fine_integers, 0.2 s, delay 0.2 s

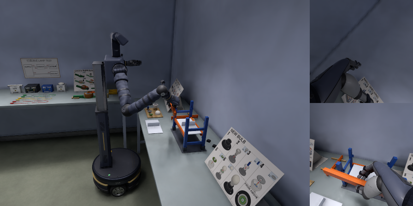R 442 -478 298, 4 52 -85, 100 -9 -1, 16, tips 15 30 124, 23 62 125, 6 61 125, -10 42 56, -22 42 51. L 303 488 442, 77 -63 -5, -64 -77 -10, 96, tips 15 12 123, 21 -106 124, 4 -106 125, -13 -107 122, -28 -104 102. Base. Camera 34 -1723 855, 20 90 -38, 98 -20 3
44222,-47792,29794,-20087,-18207,-5524,1647,1531,3025,12383,2339,6204,12506,577,6140,12517,-1001,4225,5590,-2198,4174,5108,30285,48778,44177,18743,-7753,18394,9600,1505,1198,12309,2111,-10564,12424,396,-10617,12530,-1256,-10692,12153,-2814,-10439,10221,0,0,0

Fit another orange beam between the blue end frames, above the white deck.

46770,-50595,26817,-19513,-18845,-5398,187,1658,4220,12098,2273,5779,12370,558,5473,12308,-1049,4174,5617,-2144,4126,5146,30291,48817,44162,18748,-7747,18394,9600,1503,1195,12310,2112,-10563,12425,396,-10616,12531,-1257,-10692,12153,-2814,-10439,10221,11,0,-4
